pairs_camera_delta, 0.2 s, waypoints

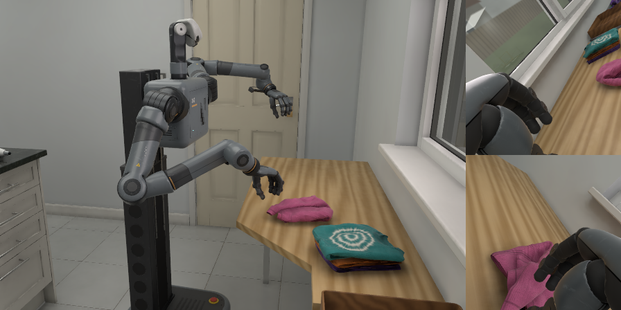R 124 137 1434, 19 91 38, 78 -37 50, 29, tips 17 24 124, 26 70 124, 6 70 125, -15 70 121. L 230 -199 1928, 19 98 -3, -52 13 85, 35, tips 16 -21 124, 26 -73 125, 6 -73 125, -15 -73 121. Base. Camera 614, 0 -97 -26

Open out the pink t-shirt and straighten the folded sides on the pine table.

R: position x=+7 y=+1 z=-1 rotation rx=+0.8 ry=-5.2 rz=-2.6 grip=-1 thumb thumb_x=+0 thumb_y=+0 thumb_z=+0 index index_x=+0 index_y=+0 index_z=+1 middle middle_x=+0 middle_y=+0 middle_z=+1 ring ring_x=+0 ring_y=+0 ring_z=+0 | L: position x=+0 y=+0 z=+0 grip=-1 thumb thumb_x=+0 thumb_y=+0 thumb_z=+0 index index_x=+0 index_y=+1 index_z=+0 middle middle_x=+0 middle_y=+0 middle_z=+0 ring ring_x=+0 ring_y=+0 ring_z=+0 | base forward=+0 left=+0 turn_left=+0.0
